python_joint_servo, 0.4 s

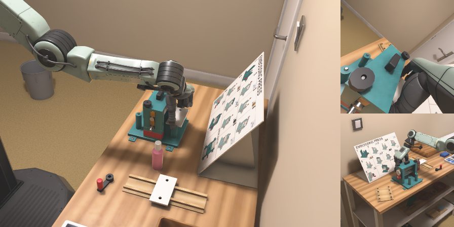R joints -6 43 49 37 -85 -88, 722 191 89, 9 1 -100, -1 100 1, 69, tips 20 -3 149, 19 117 151, 8 54 76, -14 52 67. Torso joints 700. Camera 938 -666 774, -22 76 -61, 95 31 5
arm.servo_j([-0.101, 0.747, 0.862, 0.652, -1.475, -1.529])
arm.gripper.move(0.069)
arm.move_thumb(0.020, -0.003, 0.149)
arm.move_index(0.019, 0.117, 0.151)
arm.move_middle(0.008, 0.054, 0.076)
arm.move_ring(-0.014, 0.052, 0.067)
torso.move(0.700)

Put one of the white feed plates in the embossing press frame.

arm.servo_j([-0.101, 0.748, 0.859, 0.653, -1.474, -1.530])
arm.gripper.move(0.073)
arm.move_thumb(0.020, -0.008, 0.149)
arm.move_index(0.019, 0.120, 0.149)
arm.move_middle(0.008, 0.053, 0.076)
